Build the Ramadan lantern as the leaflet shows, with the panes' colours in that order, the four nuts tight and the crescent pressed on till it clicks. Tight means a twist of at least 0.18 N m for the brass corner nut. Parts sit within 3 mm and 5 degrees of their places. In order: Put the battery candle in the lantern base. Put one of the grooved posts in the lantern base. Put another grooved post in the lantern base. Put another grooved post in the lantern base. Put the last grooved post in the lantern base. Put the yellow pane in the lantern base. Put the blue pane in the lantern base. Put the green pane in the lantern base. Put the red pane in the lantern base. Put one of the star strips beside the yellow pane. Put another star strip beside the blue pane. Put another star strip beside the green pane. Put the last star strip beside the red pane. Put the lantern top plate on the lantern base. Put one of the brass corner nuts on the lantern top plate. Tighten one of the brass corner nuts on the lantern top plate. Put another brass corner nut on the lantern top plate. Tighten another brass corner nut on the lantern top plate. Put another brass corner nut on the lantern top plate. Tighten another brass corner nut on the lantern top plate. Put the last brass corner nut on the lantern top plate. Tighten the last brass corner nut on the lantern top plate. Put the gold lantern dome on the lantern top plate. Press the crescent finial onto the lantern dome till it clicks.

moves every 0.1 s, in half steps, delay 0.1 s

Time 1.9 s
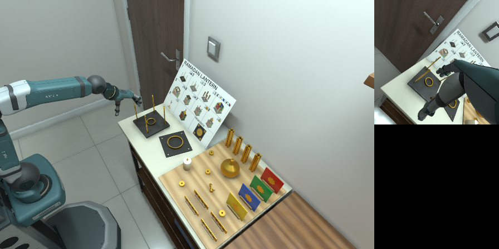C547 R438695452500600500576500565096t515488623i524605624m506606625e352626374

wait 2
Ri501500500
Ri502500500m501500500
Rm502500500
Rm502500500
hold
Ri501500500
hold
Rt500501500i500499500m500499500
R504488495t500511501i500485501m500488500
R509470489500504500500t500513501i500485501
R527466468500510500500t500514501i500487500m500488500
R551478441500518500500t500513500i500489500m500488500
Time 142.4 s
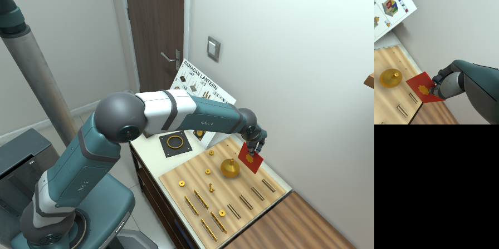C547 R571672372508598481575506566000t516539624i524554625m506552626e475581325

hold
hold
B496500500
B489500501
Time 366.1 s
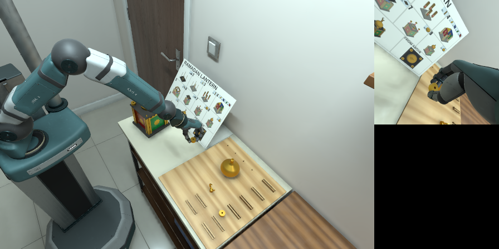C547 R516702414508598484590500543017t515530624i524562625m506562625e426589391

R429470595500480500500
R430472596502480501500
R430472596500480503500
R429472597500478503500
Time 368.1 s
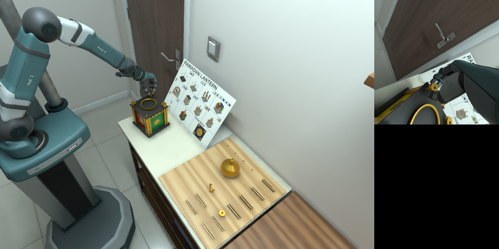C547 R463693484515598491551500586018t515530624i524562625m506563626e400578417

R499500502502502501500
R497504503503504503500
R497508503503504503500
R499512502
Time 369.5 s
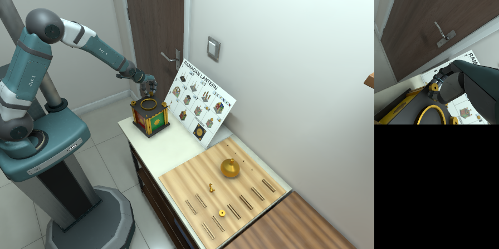C547 R462696484513599493554499584017t515530624i524561625m506562625e401580418

R505500497517540523500
R507502495525550527500
R505502494530554526500
R504502493533554523500
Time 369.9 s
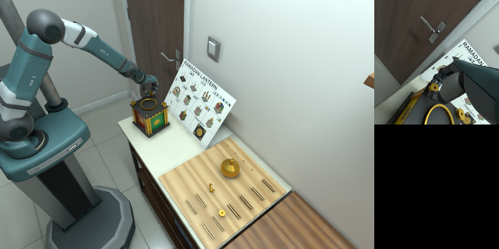C547 R463696484498600503573499568017t514530624i524561624m507562625e402580417

R502504491534552522500
R502504491532544517500
R501504493526534512500
R500502494518520507500
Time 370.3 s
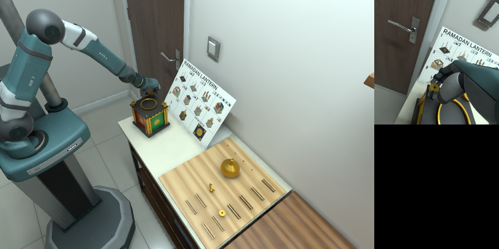C547 R463696484489595528592499538017t515530624i524561624m507563625e403580416

hold
R500502497502502501500
hold
hold
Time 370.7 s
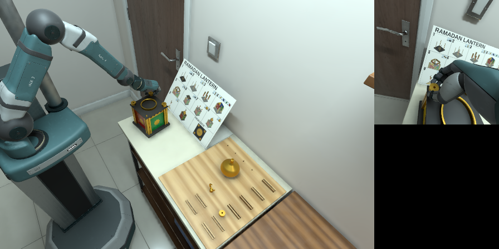C547 R463696484489593536596499530017t515530624i524561625m507563625e403579416

Rt501510497i499496499m499495498
R500500500t499500500i500499500m500500501
R500498500t500498500i500502500m500502500
R498496499t500496500i500504500m500504500
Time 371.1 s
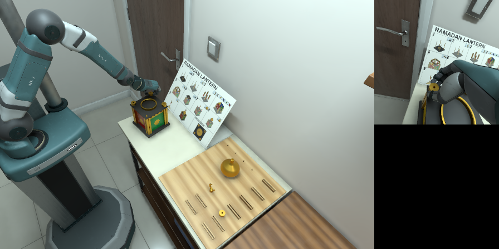C547 R463696484489593536596500529018t515529624i524562625m506563625e403579416

R498490499t500490500i500511500m500511499
R500486500t500478500i500524500m500523500
R500482500t500475500i500527500m500526500
R500480500497498500500
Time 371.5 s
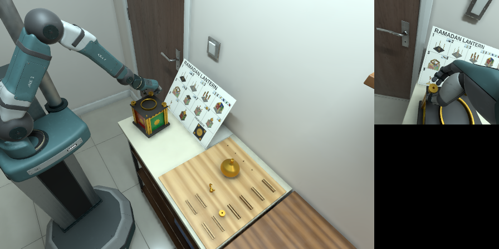C547 R463695484489593536596500529042t515518625i524574625m507575625e402579415

R498480499489492501500
R500482497477482502500
R498486496463468503500
R497488495455456506500
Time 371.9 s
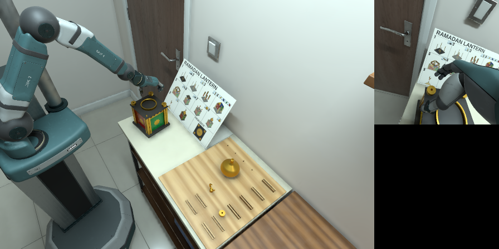C547 R463691483487595528594503535079t515500624i524593625m507594625e401577413

R497488495451450508500
R497486495453446512500
R494486495454444516500
R492486493457444519500
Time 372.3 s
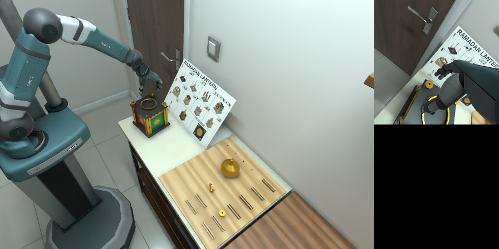C547 R462689480479597490577523560079t515500624i524593625m507594625e402579416

R494488492462442520500
R494488492466442521500
R494490492472452520500
R495494493480466517500
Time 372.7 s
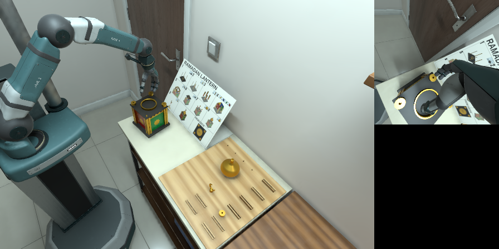C547 R461686478478586455543550575079t515500624i524594625m507594625e407586422

R498496496489482509500
hold
hold
R498500499500500500500
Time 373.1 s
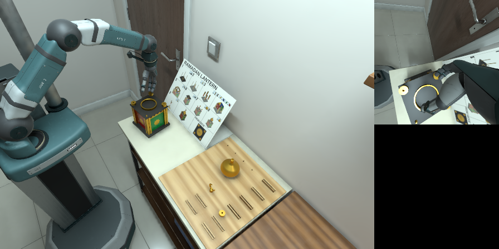C547 R460684476480580443527560575079t515500624i524594625m507594625e409590425

R500504500
R499516502
R497526500500504500500
R493522502500524500500
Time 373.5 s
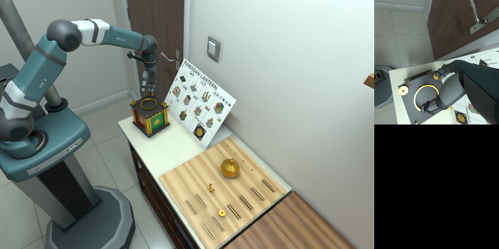C547 R460686476480580443527560575079t515500624i524594625m507594625e409591425

R489516501499548502500
R485514505499580502500i500505500
R482512508497604503500i500507500m500503501
R483512514499616504500i501509500m500505501
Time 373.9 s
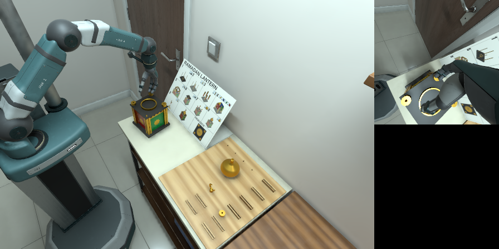C547 R458687478465581454550558564075t515500624i523588625m506591624e409590425

R486512517499620504500i501510500
R490512521499620504500i502511499m500506501
R494514522498618506500i502512498
R500514521498618506500i502513498m500506501
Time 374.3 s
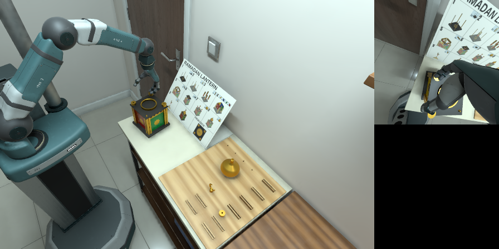C547 R455687484442581496581559509076t515500624i523588626m506592625e408588423

R504514522499618504500i502514498
R509514521497616503500i502515498m500507501
R511516518497616503500i503515498
R517516514497618503500i503515497
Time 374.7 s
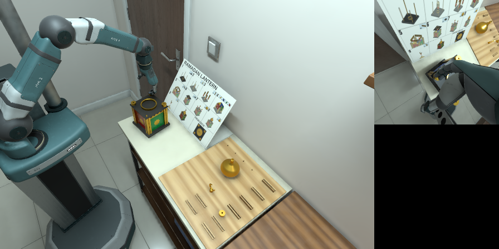C547 R457686490456580541561560448077t515500624i523590626m506593625e406587423

R519518509499618502500i503515497m500506501
R520518504499616502500
R521518500500614500500i503516496
R517518499500596500500i502517496
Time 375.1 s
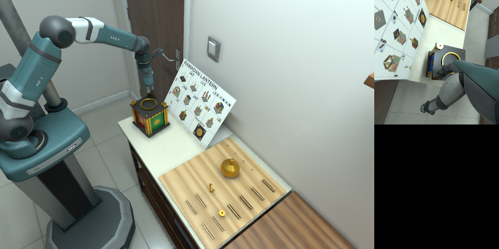C547 R463686492499580560502560420078t515499624i524591626m507593626e406588425

R513514498500572500500m499507500
R507500498500540500500i502517496
R501488498500512500500i502517496
R494486500501480498500
